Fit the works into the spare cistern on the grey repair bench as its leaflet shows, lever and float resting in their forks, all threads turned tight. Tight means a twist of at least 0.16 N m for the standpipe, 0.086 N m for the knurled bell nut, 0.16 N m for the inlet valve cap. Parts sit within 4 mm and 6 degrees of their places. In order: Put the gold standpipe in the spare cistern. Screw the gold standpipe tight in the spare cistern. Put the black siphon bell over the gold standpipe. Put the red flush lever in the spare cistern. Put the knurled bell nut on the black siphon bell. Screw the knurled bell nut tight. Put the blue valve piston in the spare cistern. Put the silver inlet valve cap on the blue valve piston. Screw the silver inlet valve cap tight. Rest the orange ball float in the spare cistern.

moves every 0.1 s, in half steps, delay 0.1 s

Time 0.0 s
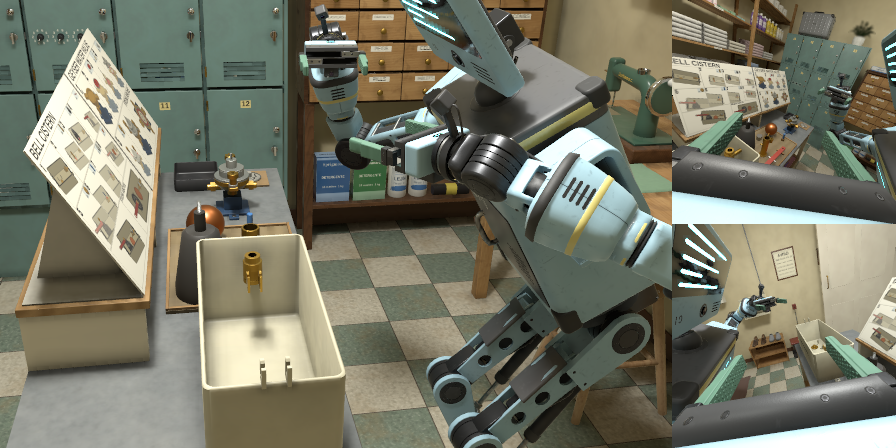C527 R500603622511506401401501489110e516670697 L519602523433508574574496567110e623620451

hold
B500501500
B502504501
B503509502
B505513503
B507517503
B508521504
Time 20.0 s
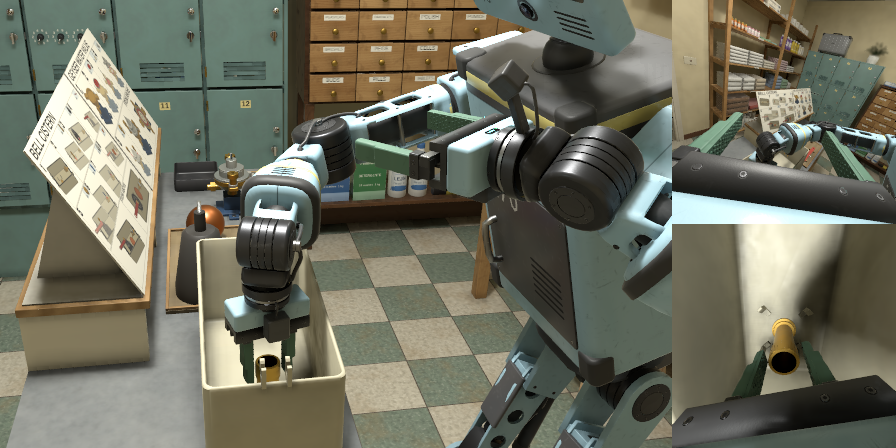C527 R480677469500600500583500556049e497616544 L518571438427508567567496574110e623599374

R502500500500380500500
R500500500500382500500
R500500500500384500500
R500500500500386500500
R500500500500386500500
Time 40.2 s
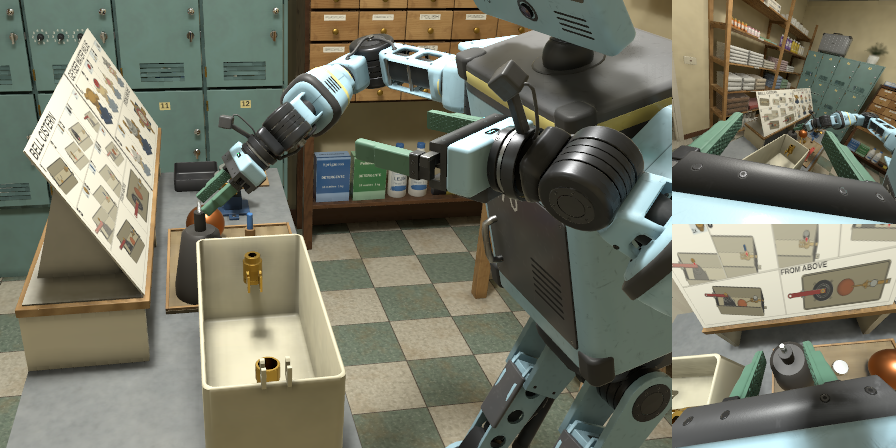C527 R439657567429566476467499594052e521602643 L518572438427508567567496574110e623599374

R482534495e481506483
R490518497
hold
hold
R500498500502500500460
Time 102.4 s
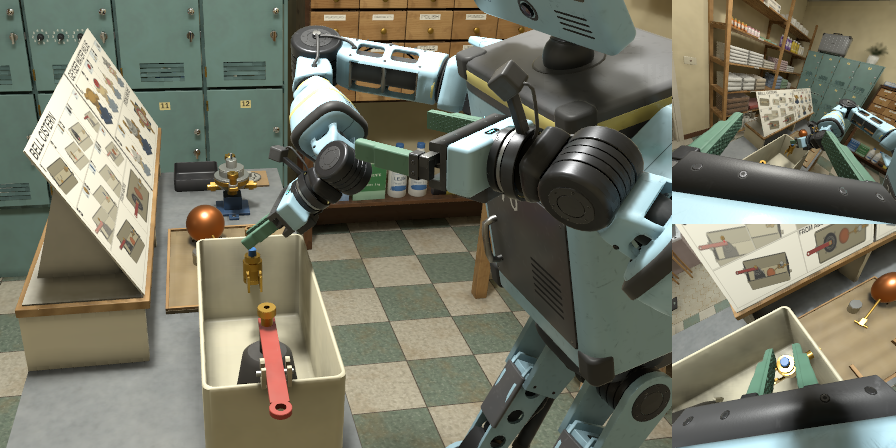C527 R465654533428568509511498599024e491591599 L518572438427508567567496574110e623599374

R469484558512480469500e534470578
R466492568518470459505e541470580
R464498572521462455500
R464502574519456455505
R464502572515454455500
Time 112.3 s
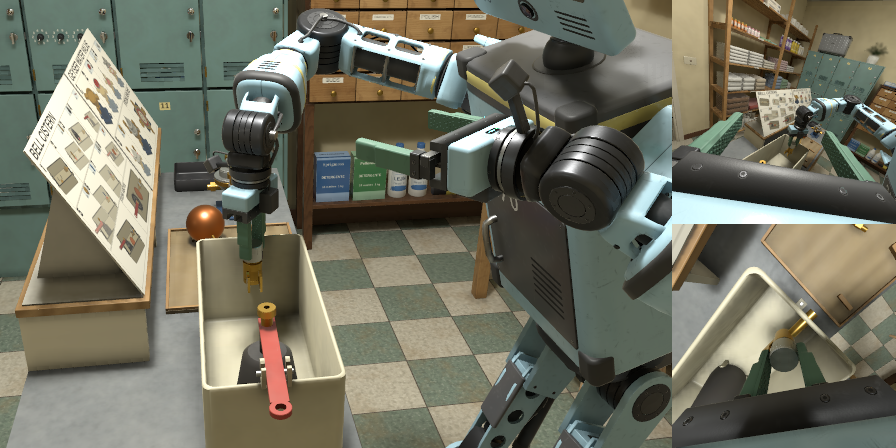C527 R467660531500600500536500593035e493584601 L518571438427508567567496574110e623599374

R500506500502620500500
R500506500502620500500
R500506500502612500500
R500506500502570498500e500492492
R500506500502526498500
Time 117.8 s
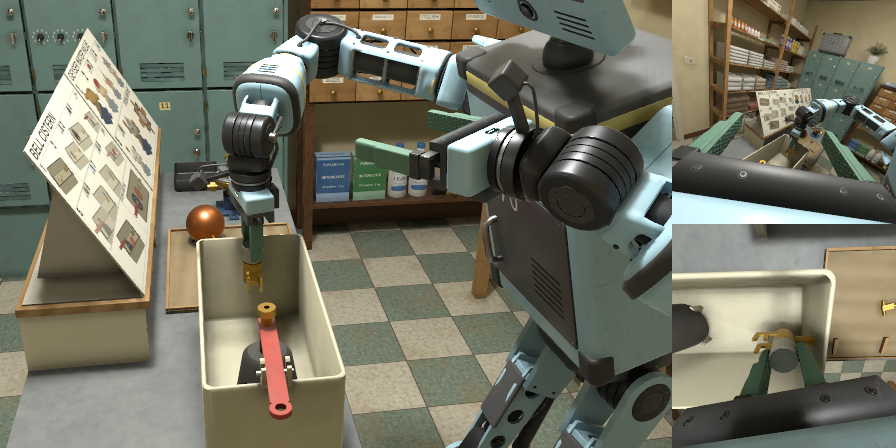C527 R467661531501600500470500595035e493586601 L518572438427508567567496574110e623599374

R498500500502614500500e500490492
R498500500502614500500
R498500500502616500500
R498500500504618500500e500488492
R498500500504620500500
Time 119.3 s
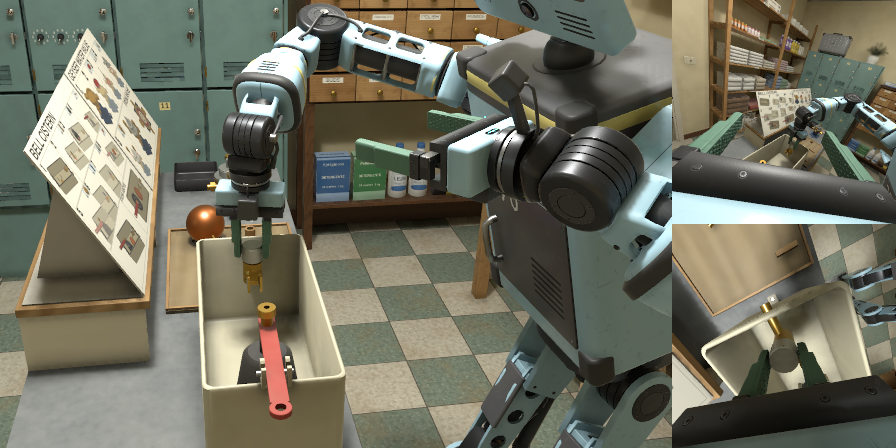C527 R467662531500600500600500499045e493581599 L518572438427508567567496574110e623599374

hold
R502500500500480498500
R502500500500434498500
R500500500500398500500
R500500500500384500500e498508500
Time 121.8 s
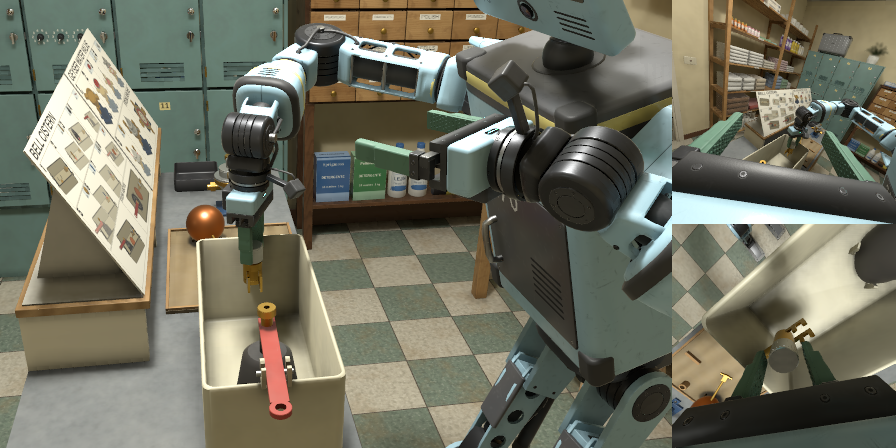C527 R467662531501600501492501400049e493590602 L518572438427508567567496574110e623599374

R500500498500456500500
hold
hold
R500502500500526500500
R500502500500572500500
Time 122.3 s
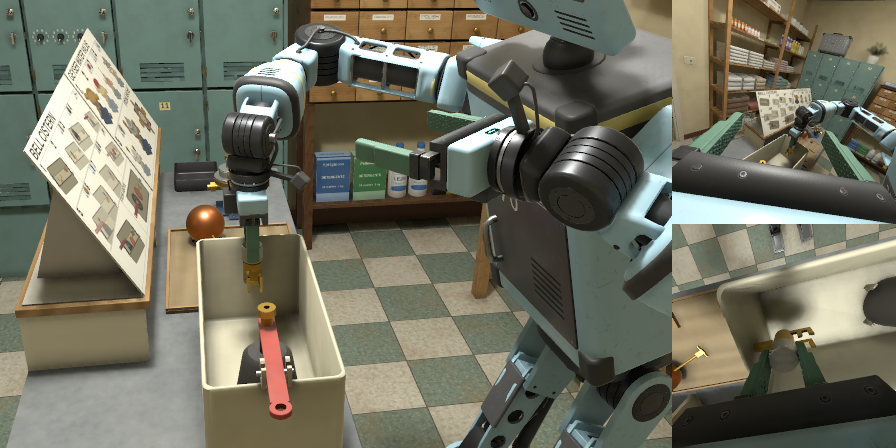C527 R467662531500600501520500402035e493590602 L518572438427508567567496574110e623599374

R500502500500604500500e500494500
R500502500500614500500
R500502500500614500500
R500502500502614500500
R500502500502614500500e500490496
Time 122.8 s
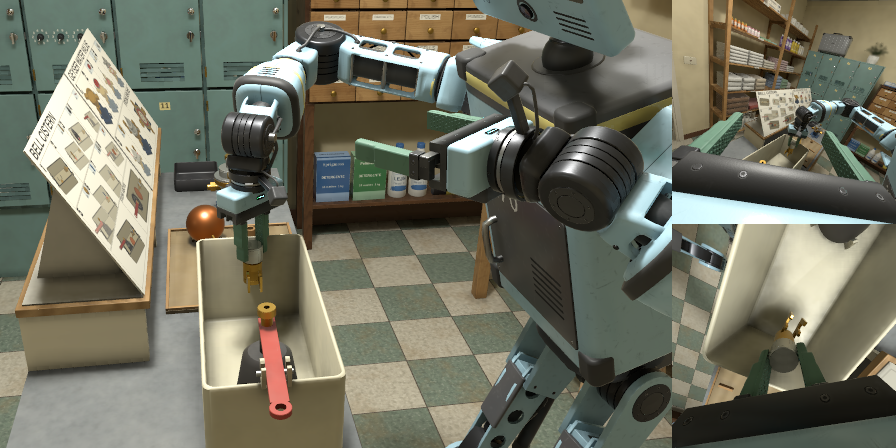C527 R467662531501600500431500428035e493589602 L518572438427508567567496574110e623599374

R500502500502614500500
R500502500502614500500
R500502500502614500500
R498502500502614500500e500490494
R498502500502612500500
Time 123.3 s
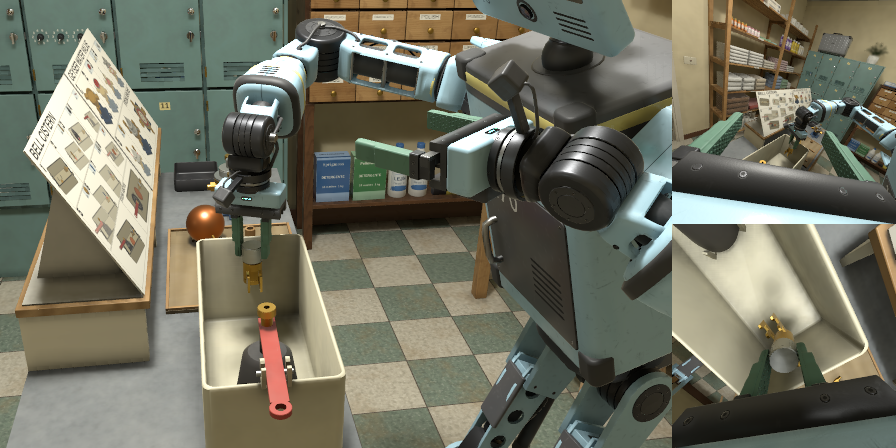C527 R467662531500600500403500526035e493588602 L518572438427508567567496574110e623600374

R498502500502614500500
R498502500502614500500
R498502500502614500500e500490494
R498502500502614500500
R498502500502616500500
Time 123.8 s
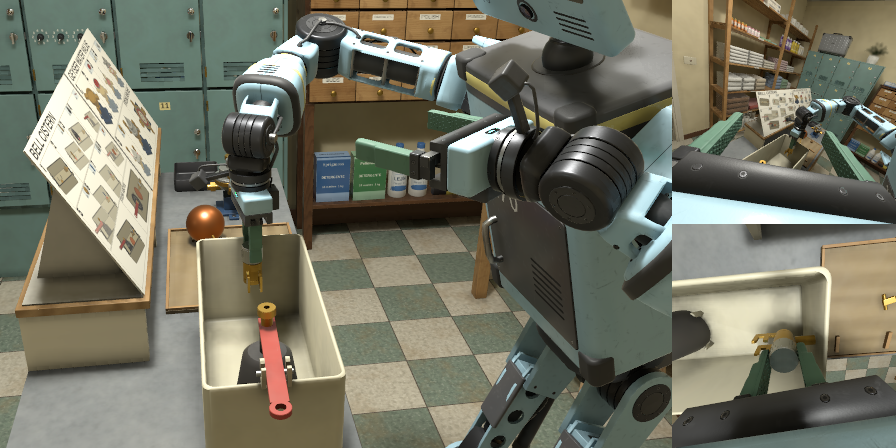C527 R467662531501600500476500597035e493586601 L518571438427508567567496574110e623600374

R498502500502616500500
R498502500502614500500e500490492
R498502500502616500500
R498502500502618500500
R498502500504618500500
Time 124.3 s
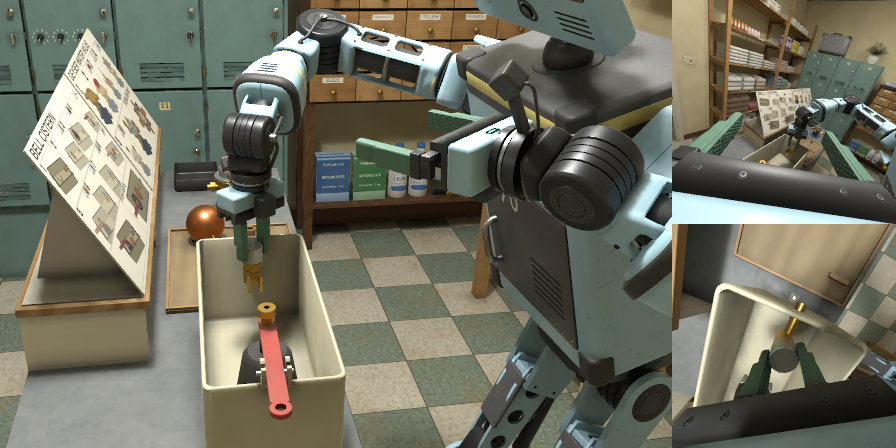C527 R467662531500600499574500567035e493584601 L518571438427508567567496574110e623599374

R498502500504618500500e499488488
R498502500502590500500
R498502502502540498500
hold
hold
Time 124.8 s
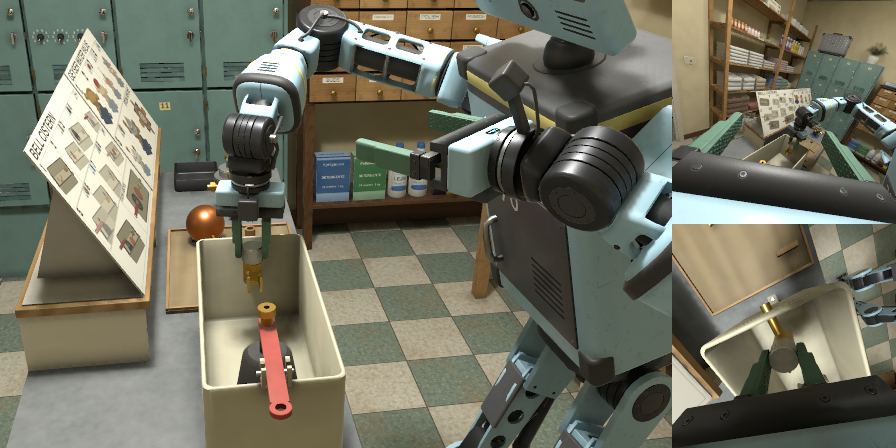C527 R467662531500600500600500500035e493582599 L518572438427508567567496574110e623599374

R500502500500500500513
hold
hold
hold
R500498500500490498500
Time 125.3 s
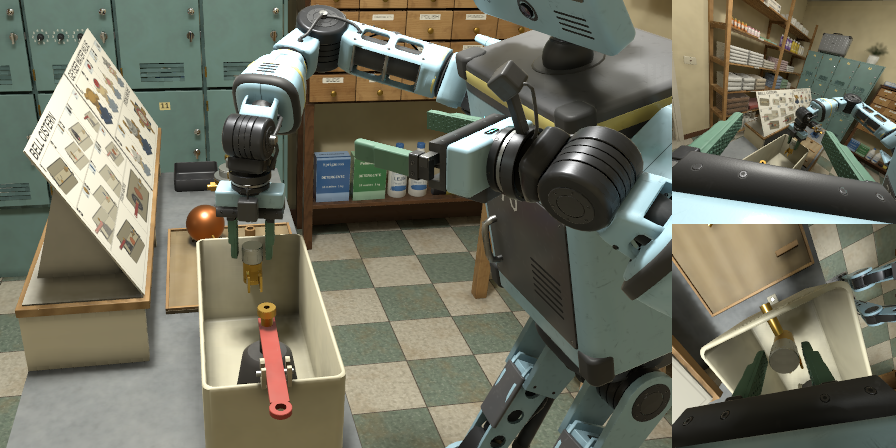C527 R467662531500600500600500500048e493582600 L518572438427508567567496574110e623599374

R500498500500450498500
R500500500500410500500
R500502500500392500500e500504502
R500500502500390500500
R498498500498390500500
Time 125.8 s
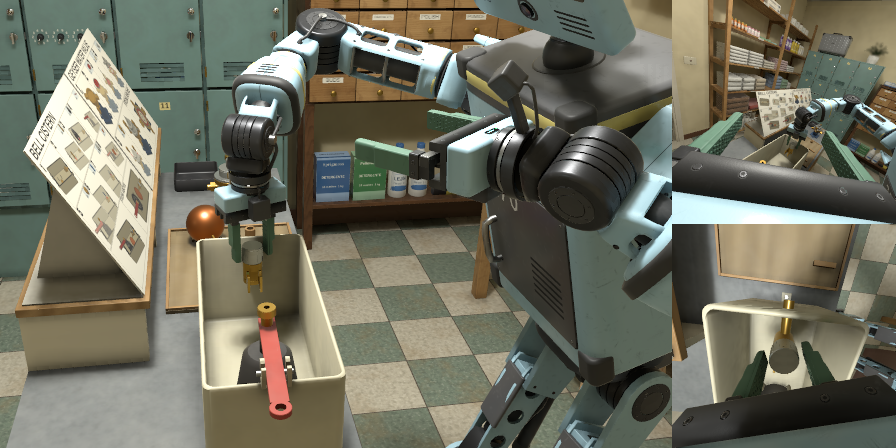C527 R467662531500600501579499561048e493583600 L518571438427508567567496574110e623599374

R500502500500390500500
R500502500500390500500e498506498
R500500500500390500500
R500498500498390498500
R500498500498390498500
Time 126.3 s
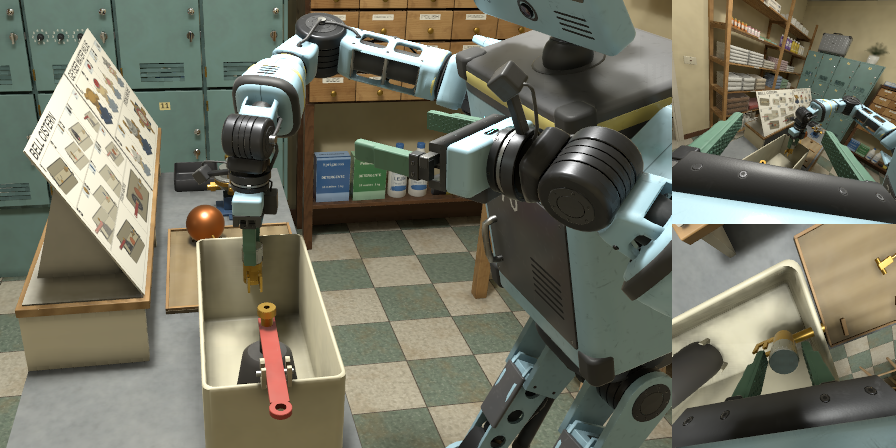C527 R467662531500600501498499600048e493585601 L518572438427508567567496574110e623599374

R500502500500390500500e500502500
R500502500500390500500
R500500500498390500500
R500500500498390500500
R500500500500392500500e500502500
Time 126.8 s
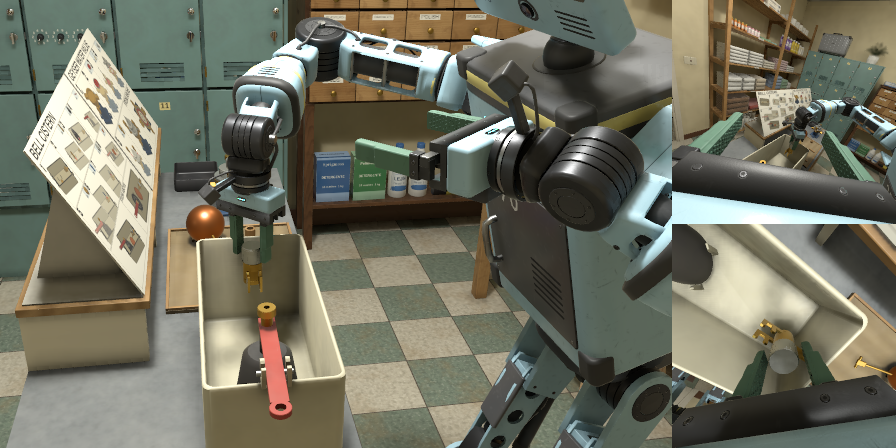C527 R467662531500600500408500540048e493587601 L518572438427508567567496574110e623599374

R500500500500392500500
R500500500500390498500
R500502500500390498500
R498500500500390500500e500500500
R500500500500390500500
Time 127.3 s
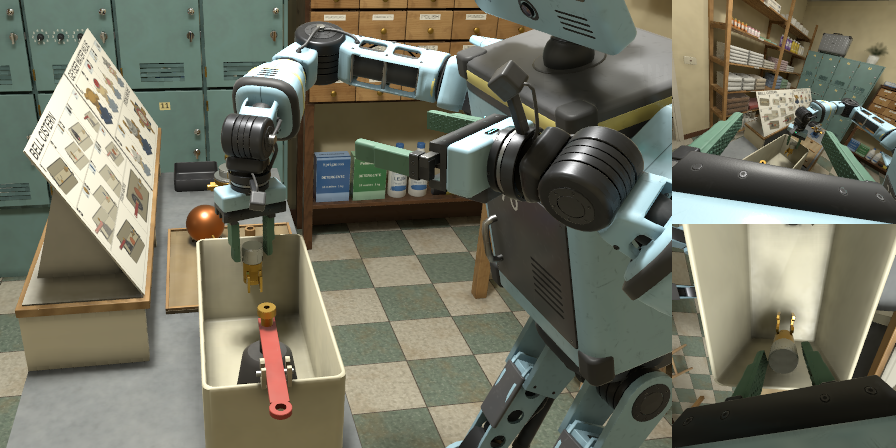C527 R467662531500600500418501443048e493589602 L518572438427508567567496574110e624599374

R502500500498390498500
R500500500498400498475
R500500500500440500500
hold
R500500500500498500500
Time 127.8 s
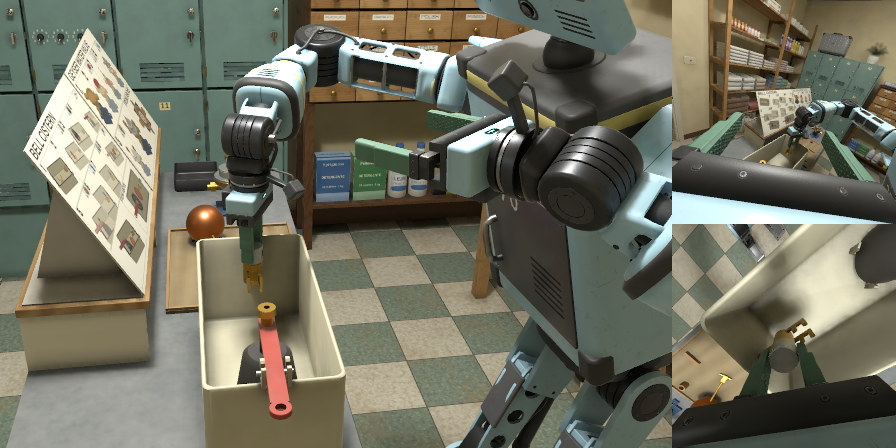C527 R467662531500600500482500402035e493590602 L518572438427508567567496574110e624599374

R500500500500510500500
R500500500500550500500e500490496
R500500500502590500500
R500500500502606500500
R500500500502610500500
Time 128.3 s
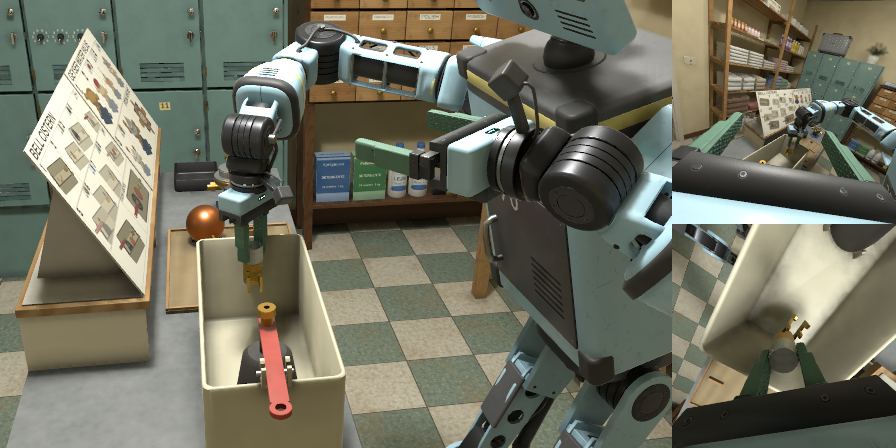C527 R467662531501600500441500419035e493589602 L518571438427508567567496574110e624599374

R500500500502610500500e500490498
R500500498502610500500
R500500498502610500500
R500500498502610500500
R498500498502610500500
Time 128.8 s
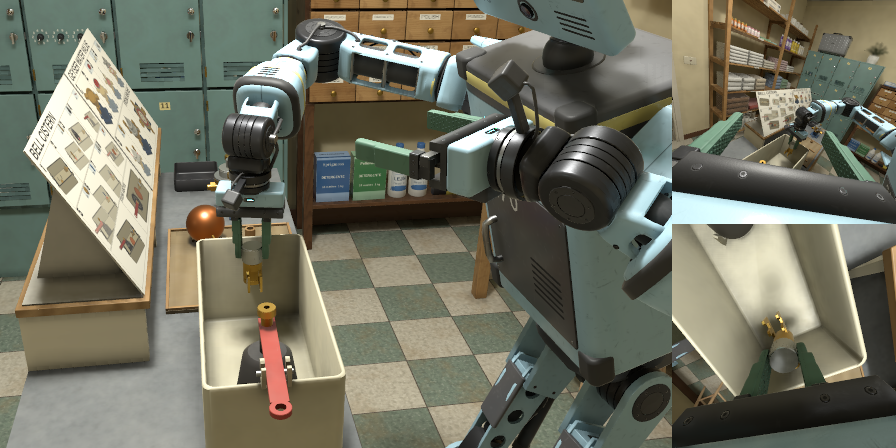C527 R467662531500600500400500509035e493588602 L518572438427508567567496574110e623599374

R498500498502610500500e500490494
R498500498502610500500
R498500498502610500500
R498500498502610502500
R498500500502610502500e500490494
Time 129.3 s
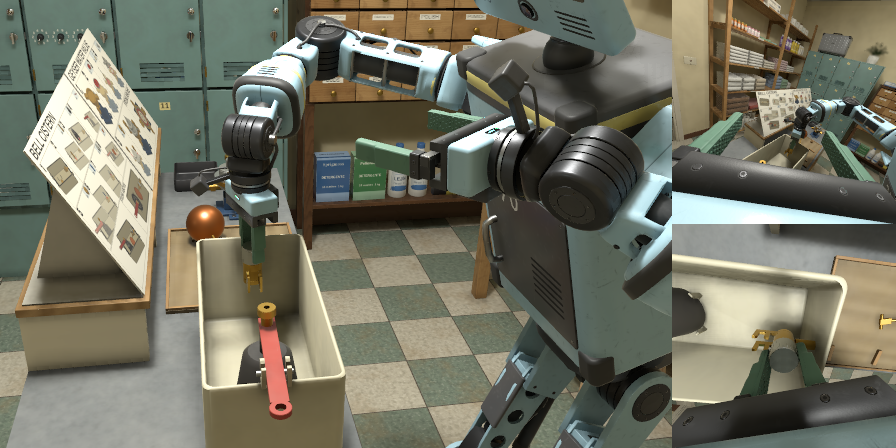C527 R467662531501600500456500590035e493587601 L518571438427508567567496574110e623599374

R496500500502610502500
R496500500502610502500
R496500500502612502500e500488494
R498500500502612500500
R498500500502612500500
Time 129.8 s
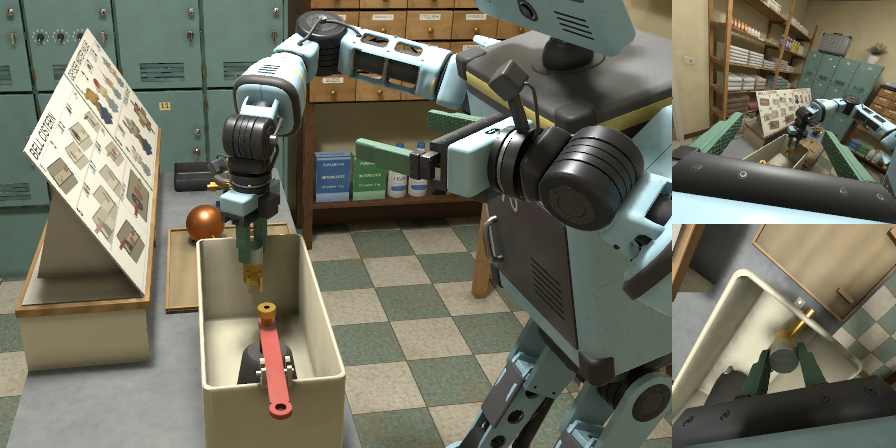C527 R467662531500600500554500584035e493585601 L518572438427508567567496574110e623599374

R500500500502614500500
R500500498500616500500e502488494
R500500498500604500500
R498500500500564500500
hold
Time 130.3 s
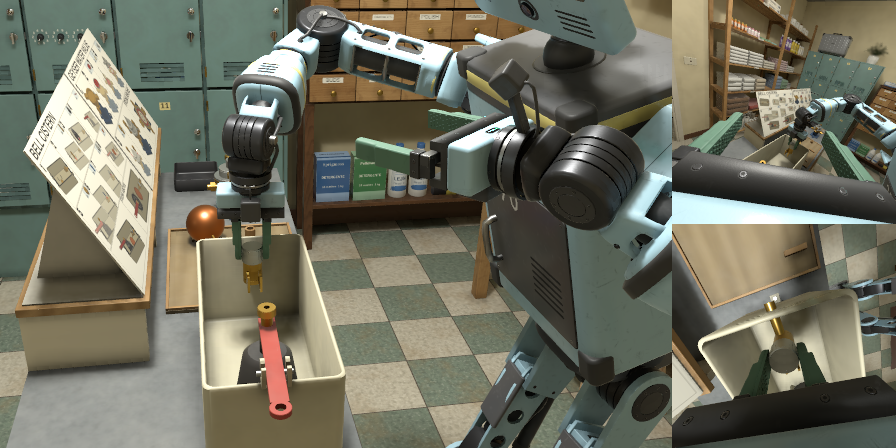C527 R467662531500600500599500511036e493582599 L518571438427508567567496574110e624599374

hold
R500500500500504500511
hold
hold
hold
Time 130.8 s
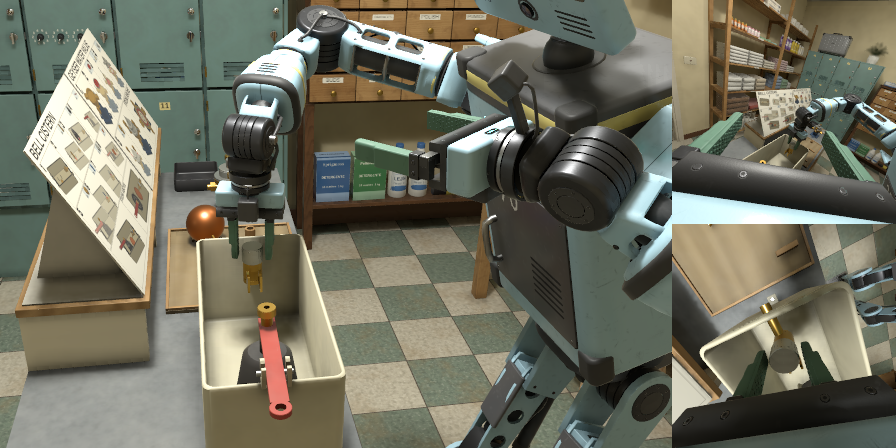C527 R467662531500600500600500500047e493582600 L518572438427508567567496574110e623599374

R500500500
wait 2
R500476500
R500452502500498500500
R497444512500494500500
R492454529502486500500
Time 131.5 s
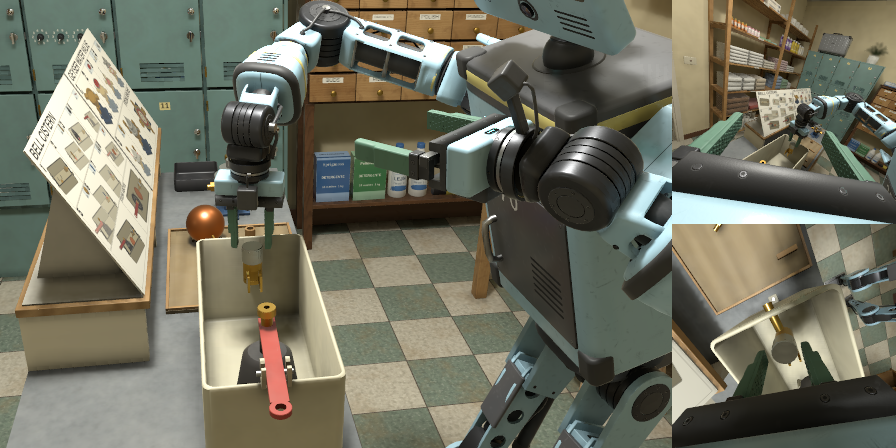C527 R467656532500600500600500501047e494580601 L518571438427508567567496574110e623599374

R481474553500476500500
R472496576500468500496
R467520598500458498500
R462538608500450500497e526526565
R460552616506450504500e525526557
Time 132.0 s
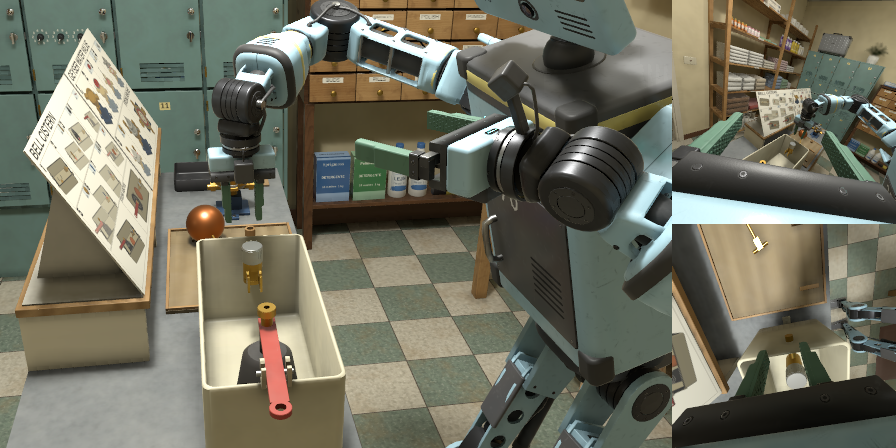C527 R460654551501600500596499530039e499581613 L518572438427508567567496574110e624599374

R460556614514458507497e523522545
R460558612531476516500e514520527
R460558608542492526500e505532516
R460564602548498529500e498538506
R461568596548500531500e494546498
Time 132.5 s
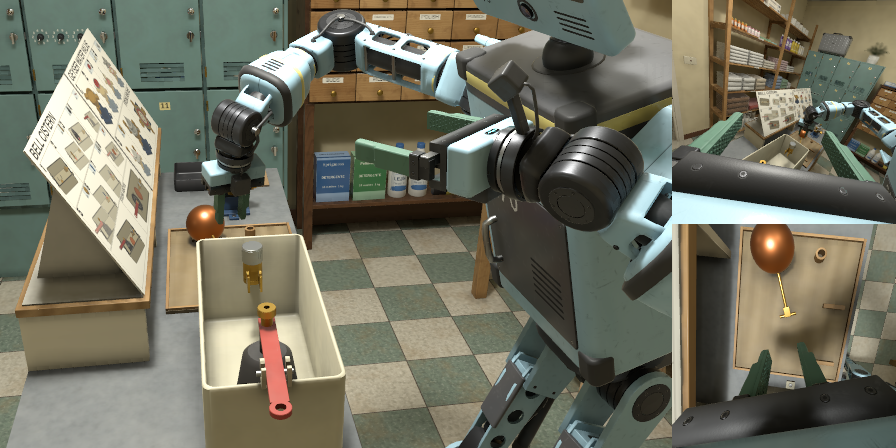C527 R450669581486596524585500553037e504588624 L518572438427508567567496574110e623599374

R468572578542500528500e492554492
R475570559533500522497e489556487
R484560533521500515500
R493548514
R498524502502500504500
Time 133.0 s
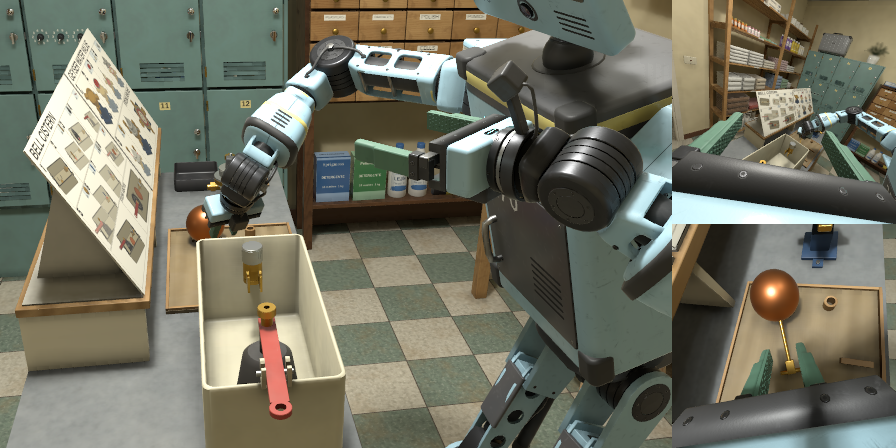C527 R443687598469581550585500553034e501601622 L518572438427508567567496574110e623599374

hold
hold
hold
hold
R495512510
R489524519
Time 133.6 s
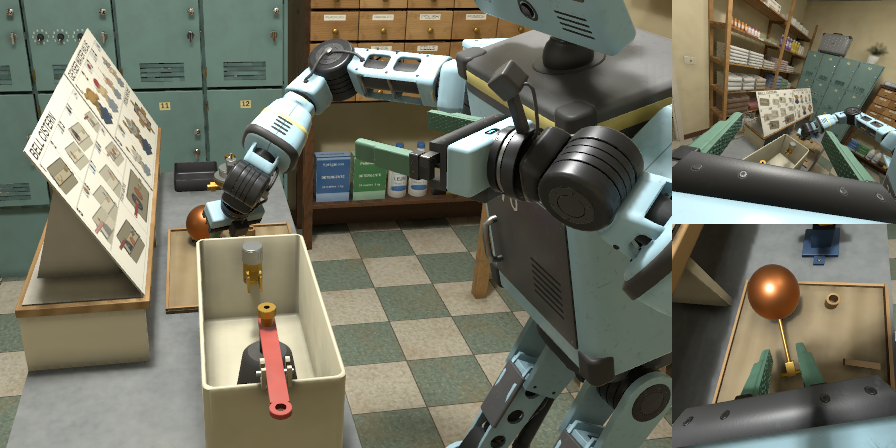C527 R443689598468580550585500553034e501602621 L518572438427508567567496574110e623599374

R489536521
R491540515
R494538508
R496528504
R498514502
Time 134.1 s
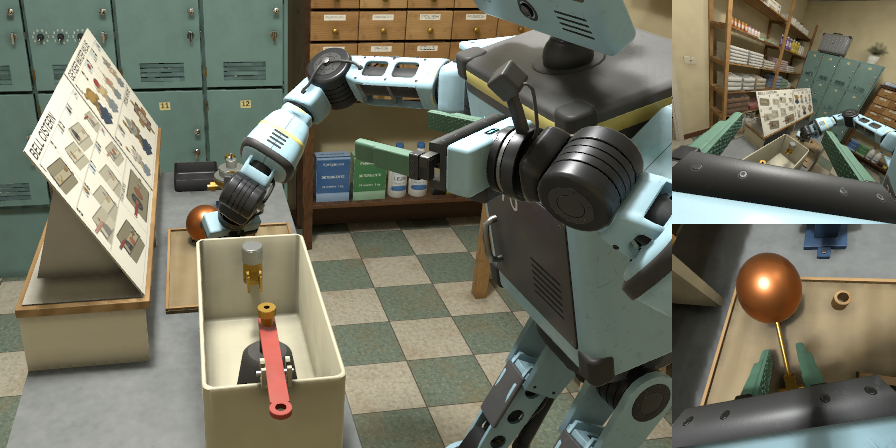C527 R441698602469580551585500553034e500607619 L518572438427508567567496574110e623599374

hold
hold
R500500500500500498466
hold
R498500500500500500500
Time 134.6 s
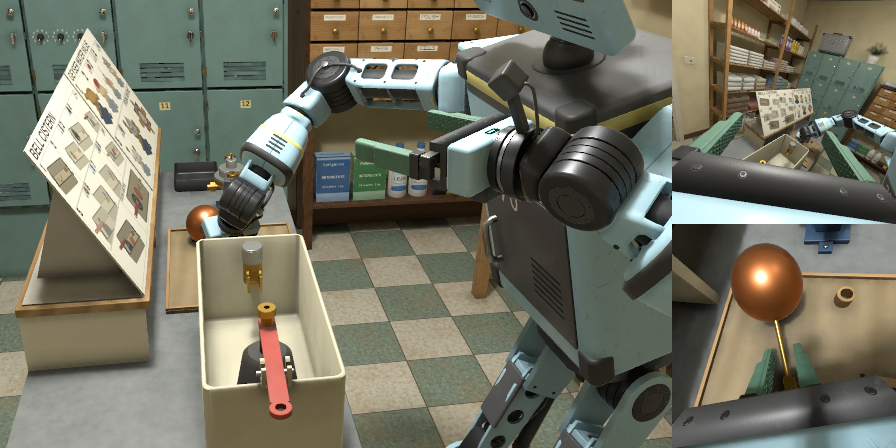C527 R441700603469581550585499553020e500608619 L518572438427508567567496574110e623599374

hold
hold
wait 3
R500478500
R502452500500498500500e505470514
R502424498504494496500
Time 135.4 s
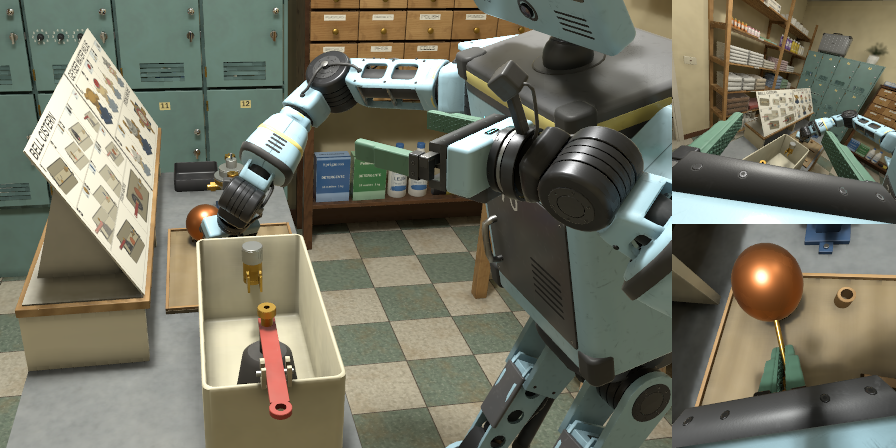C527 R440698603469581550585500553006e500607620 L518572438427508567567496574110e623599374

R504406494507484488500
R505390486511468473500
R509384477514452463500
R514384465518440457500e506442504
R517386453519434453500e499438490
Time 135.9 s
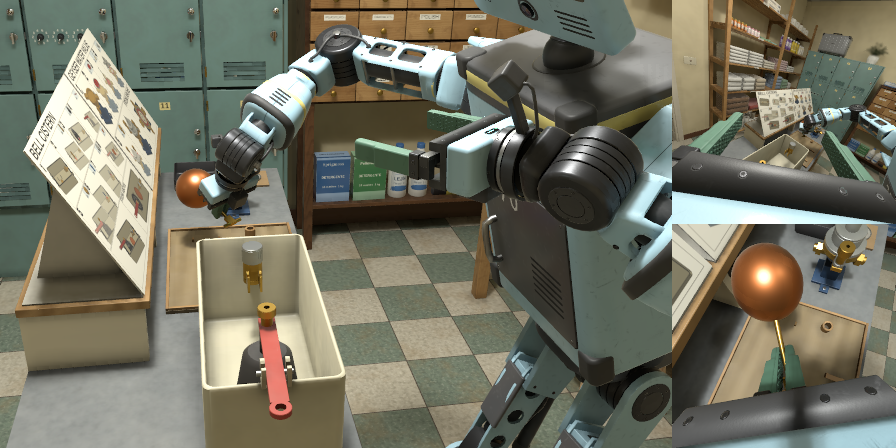C527 R442672600471582549569482571006e504594625 L518571438427508567567496574110e623599374

R521394439517434451500e493442476
R526402426515432451500
R529416414515430453500
R533428404513430455500
R534442394512430455500
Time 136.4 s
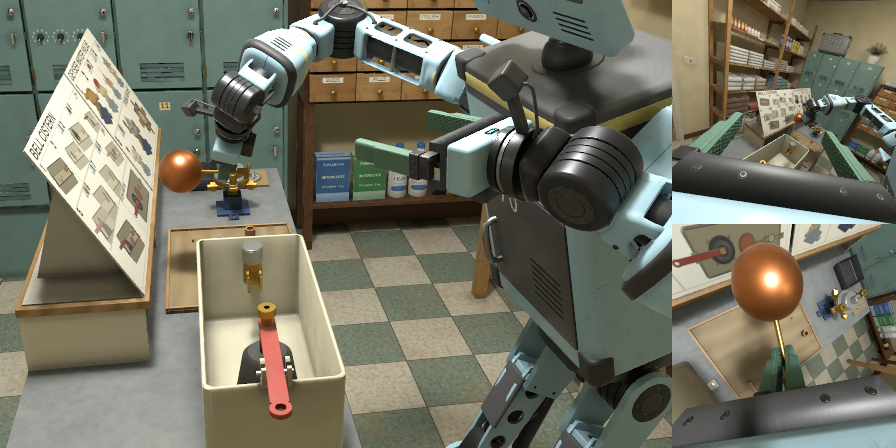C527 R448645583479586546500453588006e502580619 L518572438427508567567496574110e623600374

R536452388510428455500e476464425
R538466386508428458500e478472423
R538474386506428460500e480480423
R540486384504428460500e479490417
R539494382504428462500e481498413
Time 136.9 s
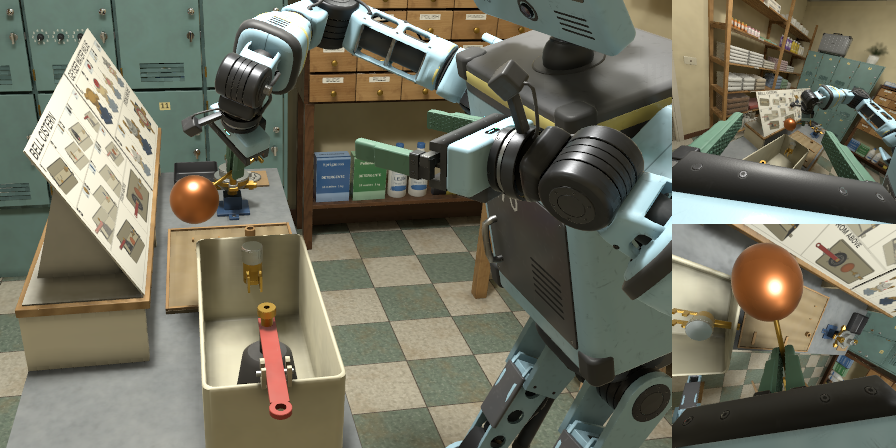C527 R458633552486590542429461558006e496571600 L518571438427508567567496574110e623599374

R538506384502426464500e483508413
R536524392502430464500e485518415
R529544408500438470500e488528427
R522560427499450476500e489538439
R515574451499464484500e492540458
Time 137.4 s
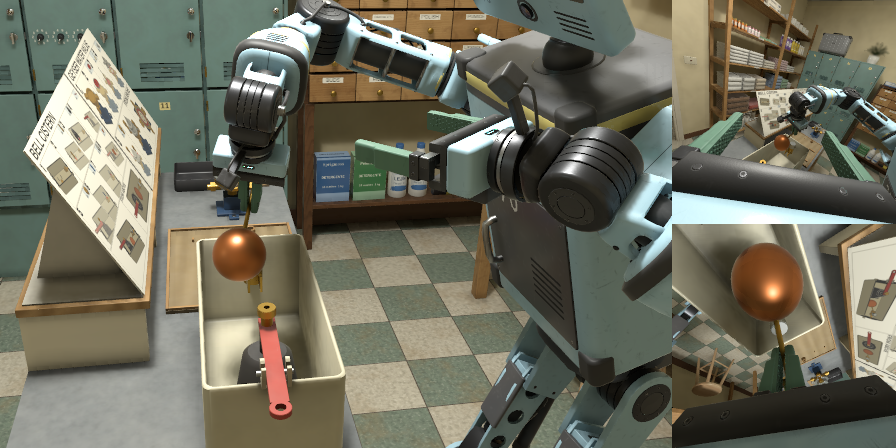C527 R468638523491593537400491499006e492575577 L518572438427508567567496574110e623599374

R510582471499478490500
R503564486498490496500
R502548496
R502524500
R500506500
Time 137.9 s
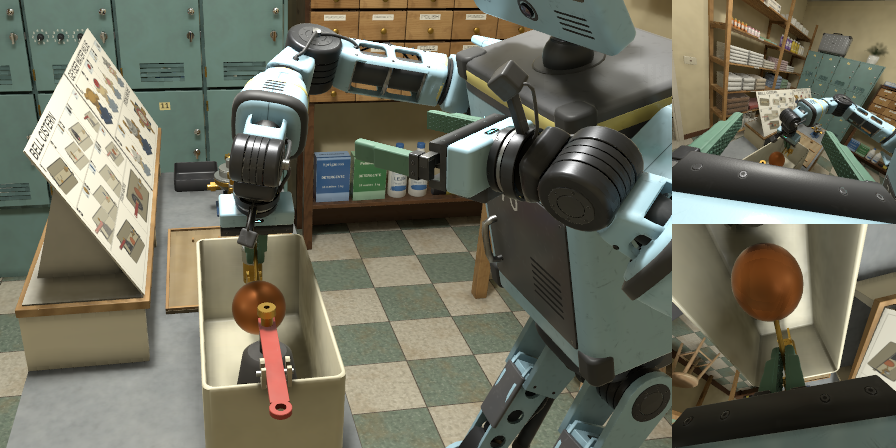C527 R470655515493593535402500480006e490585569 L518572438427508567567496574110e623599374

hold
hold
hold
R500518500500498500500
R500538500
R500554500
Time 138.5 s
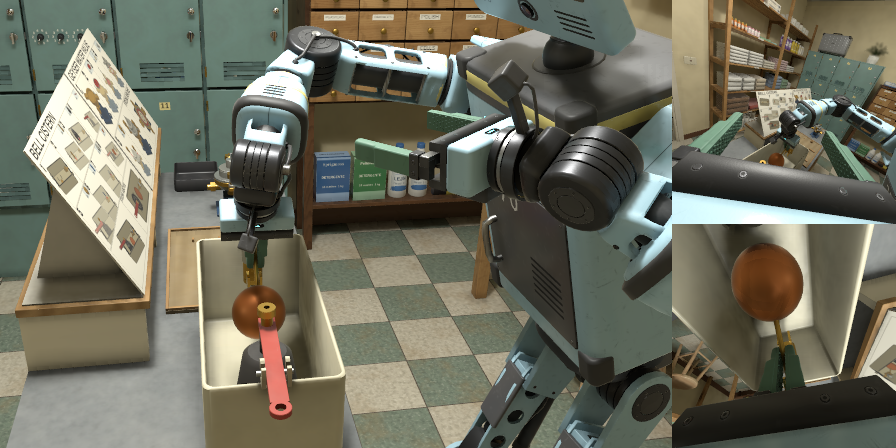C527 R470658515492593535402499480006e490586569 L518571438427508567567496574110e623599374

R498556500498500498500
R500554500
R500544500
R500532500
R500524500
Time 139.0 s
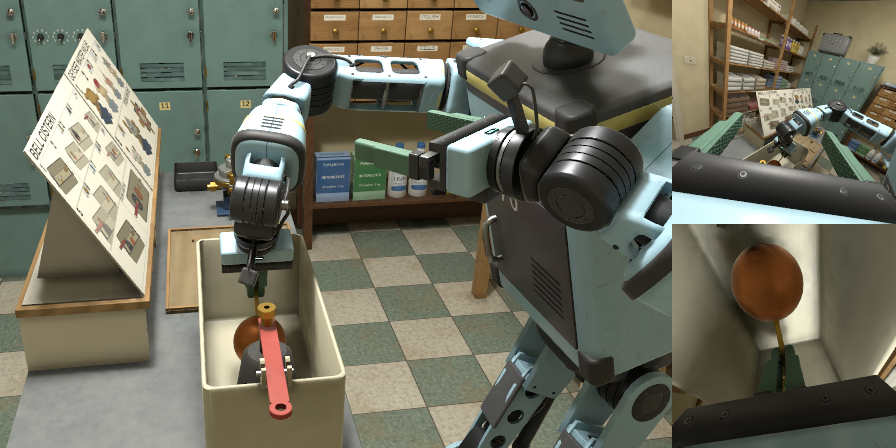C527 R470672515493594534402500479006e489594567 L518572438427508567567496574110e623599374

R500518500
R500518500
R500520500
R500522500
R500516500
